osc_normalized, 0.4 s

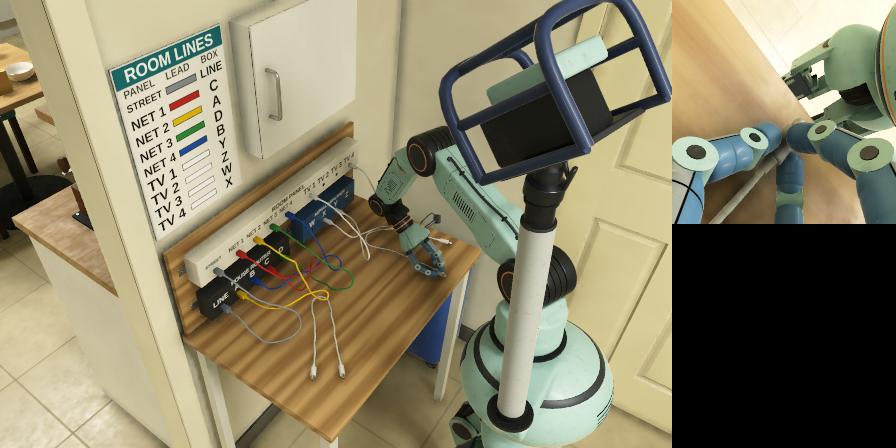R 293 -213 27, -80 5 -60, -22 90 36, 9, tips 0 -11 147, 9 5 147, -11 11 146. Base. Camera -186 913 1200, 46 -61 -64, -80 -60 -1

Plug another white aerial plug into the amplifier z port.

[0.000, 0.000, 0.068, 0.000, 0.000, 0.000, 1.00, 0.000, 0.012, 0.000, 0.000, 0.000, 0.000, 0.000, 0.000, 0.000, 0.000, 0.000, 0.000]
